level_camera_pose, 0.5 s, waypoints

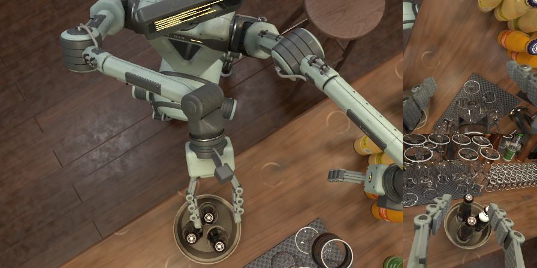R 29 706 -60, 11 56 -82, -99 0 -14, 67. L 341 758 3, 0 100 0, 97 0 -23, 116. Camera 953, 0 99 15, 100 0 0
R507676235511556418401500486067 L585689251500600500597500477116

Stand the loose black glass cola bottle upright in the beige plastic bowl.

R507676235511556418401500487090
